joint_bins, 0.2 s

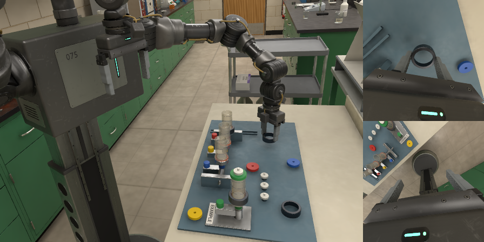R joints 135 8 -85 124 -69 42 -145, 315 -32 493, 0 0 -100, 0 -100 0, 110. L joints 80 66 -115 82 -55 0 -5, 438 569 64, 0 0 -100, 93 -37 0, 58. Torso joints 843. Camera 873 -485 738, -58 67 -46, 78 62 -9

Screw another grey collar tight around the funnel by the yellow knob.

128 128 128 127 128 128 127 255 139 139 139 157 107 118 175 108 128
